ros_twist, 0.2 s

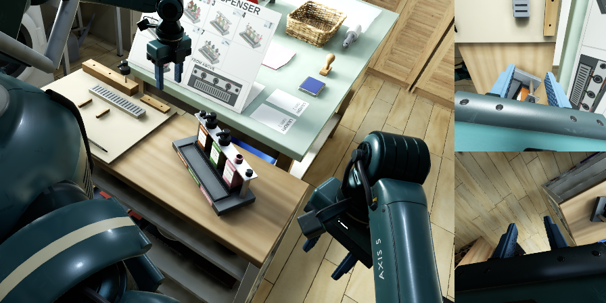R 359 -340 1075, 0 0 -100, 1 100 0, 46. L 520 274 968, 2 -4 -100, 100 6 2, 52. Base. Camera 5 -396 1536, 57 46 -69, 73 -66 16

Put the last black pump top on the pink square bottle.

right_twist: {linear: {x: 0.000, y: 0.000, z: 0.000}, angular: {x: 0.00, y: 0.00, z: 0.00}}
right_gripper: {position: 0.046}
left_twist: {linear: {x: -0.012, y: 0.175, z: -0.022}, angular: {x: 0.01, y: 0.00, z: 1.61}}
left_gripper: {position: 0.052}
cmd_vel: {linear: {x: 0.000, y: 0.000}, angular: {z: 0.00}}
